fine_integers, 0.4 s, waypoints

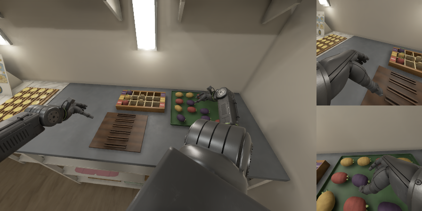R 243 -714 921, 62 32 -71, 28 -94 -18, 34, tips 13 7 104, 12 71 105, 6 36 62, -8 33 55, -18 33 50. L 614 -185 1032, -19 -58 -80, -97 22 7, 81, tips 13 10 103, 18 -89 104, 3 -90 105, -11 -90 102, -24 -88 86. Base. Head -54 45. Camera 100 -69 1472, 41 -57 -71, -81 -59 0
24303,-71372,92148,-26646,-2934,-10248,3381,1314,731,10431,1234,7125,10540,556,3619,6247,-812,3330,5537,-1797,3294,5017,61411,-18452,103225,16153,-19803,4701,8060,1266,1037,10329,1773,-8905,10425,334,-8955,10524,-1054,-9010,10210,-2366,-8789,8573,0,0,0,-9437,7853

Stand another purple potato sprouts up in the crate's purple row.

25479,-70706,88650,-26646,-2926,-10240,3368,1306,751,10431,1231,7120,10542,558,3626,6188,-812,3330,5501,-1766,3286,4999,61428,-18480,103228,16154,-19802,4698,8060,1266,1034,10330,1773,-8905,10425,334,-8955,10524,-1053,-9010,10210,-2366,-8789,8573,-2,-5,-3,-9431,7853
